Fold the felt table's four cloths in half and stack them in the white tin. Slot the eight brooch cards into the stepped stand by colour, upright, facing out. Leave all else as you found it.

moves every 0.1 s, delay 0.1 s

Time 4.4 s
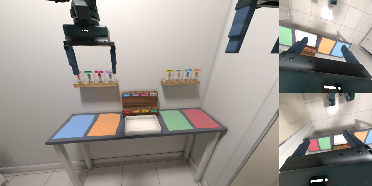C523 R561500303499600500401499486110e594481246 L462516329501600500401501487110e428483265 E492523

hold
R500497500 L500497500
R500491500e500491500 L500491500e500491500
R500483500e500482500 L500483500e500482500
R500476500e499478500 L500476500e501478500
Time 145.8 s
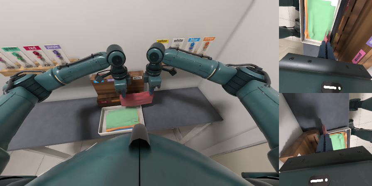C548 R512595335500600499513499401003e581550307 L476595329500600499486501599003e407555303 E500548

R474500497 L474501497
R474500497 L474501497e476495486
R475501497 L474501497
R474503498 L474502498
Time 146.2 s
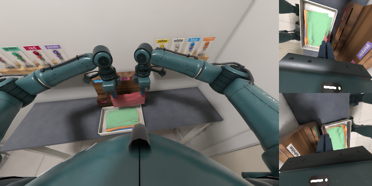C548 R500595333500600499513499401003e571550309 L464595328500600499486501599003e397554297 E500548

R475507499 L475507499
R478511500 L478511500
R487515501 L486514501
R495517501 L494517501
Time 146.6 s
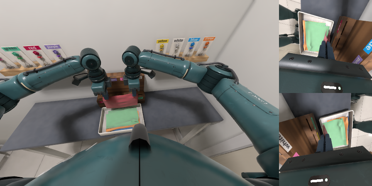C548 R490598333500600499513499401003e561552311 L453598327500600499486501599003e389554291 E500548

R499515501 L498515501
R500511501 L500511501501500500500
R500505500
R500501500 L500501500
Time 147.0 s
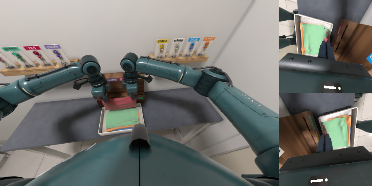C548 R488604333500600499514499401003e560555310 L452604328500600499486501599003e388556289 E500548

hold
hold
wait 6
R500502500 L500502500
R500505500 L500505500
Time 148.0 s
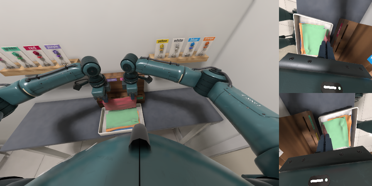C548 R488605333500600500514500401003e560555310 L452605328500600500486500599003e388556289 E500548

R500508499501500500500 L500508500501501500500
R500510497502499500500 L500510499502501500500
R500510494502499500500 L500510495502500501500
R500510492503500501500 L501510492502500501500
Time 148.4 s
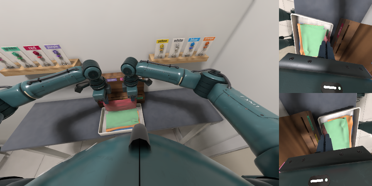C548 R488608332500600501514501401003e560556310 L452608327500600501487499599003e388557288 E500548

R501510491 L502510491503500500500
R502509490502500500500 L502509490503500500500
R502509489503500500500e506502499 L501508489502500500500
R502509489503500500500 L501509489502500500500
